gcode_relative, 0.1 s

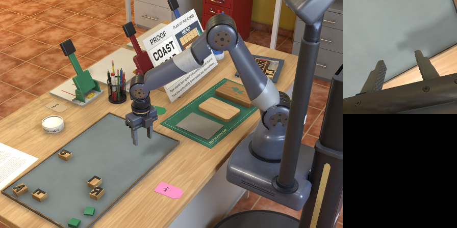R 464 253 87, 0 -1 -100, -29 -96 1, 55. Base. Camera -415 1382 1189, 46 -68 -57, -83 -55 0

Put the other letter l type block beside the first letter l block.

G91 G1 X4.8 Y27.3 Z-2.4 A0.0 B0.0 C1.9 S54.9
